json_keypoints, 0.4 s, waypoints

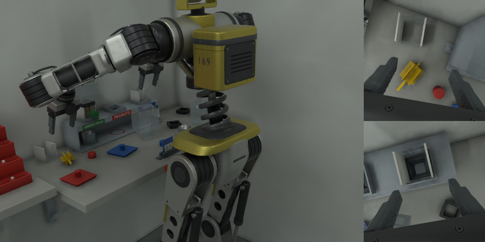R 565 -202 195, 35 3 -94, 8 -100 0, 74. L 507 257 132, 31 6 -95, 19 -98 0, 81. Base. Camera -812 870 610, 70 -64 -32, -69 -73 -4
{"right": {"points": [523.4, -205.8, 306.9, 561.7, -155.5, 194.6, 569.1, -249.5, 194.6]}, "left": {"points": [469.6, 249.3, 246.0, 516.9, 207.1, 132.1, 497.7, 306.7, 132.4]}, "base": [0.0, 0.0, 0.000]}

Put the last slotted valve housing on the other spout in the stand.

{"right": {"points": [468.8, -231.3, 296.3, 508.3, -181.9, 183.9, 513.5, -276.0, 183.9]}, "left": {"points": [503.1, 293.1, 223.9, 554.1, 252.9, 111.0, 531.2, 351.7, 110.9]}}
